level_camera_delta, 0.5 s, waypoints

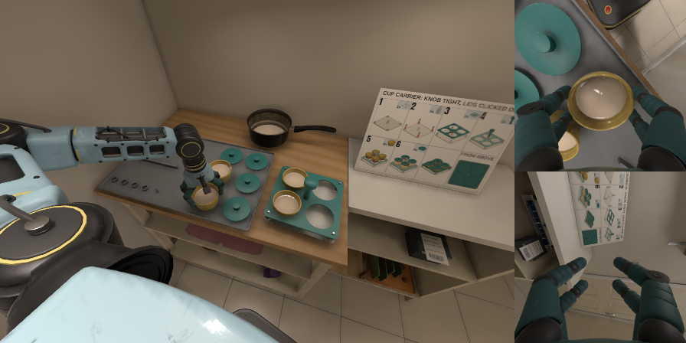R 539 379 84, 44 20 88, 9 -98 18, 36, tips 19 -26 131, 19 26 131, -19 26 131, -19 -26 131. L -171 537 373, 0 100 0, -88 0 -48, 78, tips 18 48 131, 19 -46 131, -19 -44 131, -19 47 131. Base. Head 32 49. Camera 1009, 0 75 66, 100 0 0

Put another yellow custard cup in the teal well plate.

R500500500500500500499t500500500i500500500m500500500r500500500 L500501500500501500481t500483500i500522499m500522498r500478499 B500500500
